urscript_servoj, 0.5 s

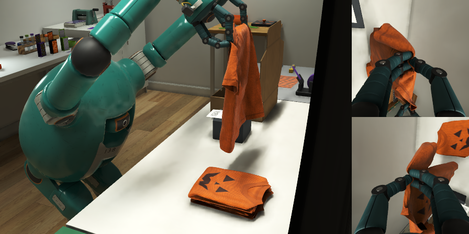R joints 157 55 -65 81 82 -101 -130, 596 -86 1192, 70 6 -71, -70 -12 -70, 0, tips 0 -4 142, 12 6 144, -12 5 144. L joints 164 64 -72 92 -92 104 69, 550 135 1192, 71 4 -71, 70 13 71, 0, tips 0 6 146, 12 -5 148, -12 -4 146. Torso joints 276. Base. Camera 996 -1056 1408, -46 80 -38, 87 49 -3
servoj([2.7406, 0.9675, -1.1260, 1.4155, 1.4306, -1.7565, -2.2684]) # right
rq_move(255) # right
set_thumb([0.000, -0.004, 0.142]) # right
set_index([0.012, 0.006, 0.144]) # right
set_middle([-0.012, 0.005, 0.144]) # right
servoj([2.8617, 1.1143, -1.2509, 1.6039, -1.6133, 1.8201, 1.1979]) # left
rq_move(255) # left
set_thumb([0.000, 0.006, 0.146]) # left
set_index([0.012, -0.005, 0.148]) # left
set_middle([-0.012, -0.004, 0.146]) # left
set_torso([0.276])
set_base([0.000, 0.000, 0.0000])

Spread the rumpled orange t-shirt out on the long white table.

servoj([2.6960, 0.9047, -1.1442, 1.2864, 1.3204, -1.6185, -2.4018]) # right
set_thumb([0.000, 0.016, 0.129]) # right
set_index([0.012, -0.013, 0.134]) # right
set_middle([-0.012, -0.012, 0.135]) # right
servoj([2.8209, 1.1167, -1.2797, 1.5737, -1.7417, 1.7461, 1.1876]) # left
rq_move(254) # left
set_thumb([0.000, -0.025, 0.124]) # left
set_index([0.012, 0.021, 0.132]) # left
set_middle([-0.012, 0.019, 0.133]) # left
